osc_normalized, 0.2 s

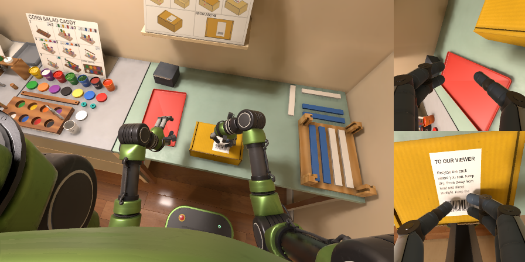R 462 -24 111, 3 0 -100, 0 -100 0, 22, tips 0 -20 146, 12 19 147, -12 19 147. L 456 210 173, 82 -15 -56, -58 -24 -78, 44, tips 0 31 145, 12 -31 147, -12 -30 147. Base. Camera 96 14 891, 45 10 -89, 21 -98 0

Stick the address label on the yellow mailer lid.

[-0.022, -0.002, -0.061, 0.000, 0.000, 0.000, 0.65, 0.000, 0.000, 0.000, 0.000, 0.000, 0.000, 0.000, 0.000, 0.000, -0.004, 0.000, -0.003, 0.000, 0.000, 0.000, 0.29, 0.000, 0.000, 0.000, 0.000, 0.000, 0.000, 0.000, 0.000, 0.000, 0.000, 0.000, 0.000]
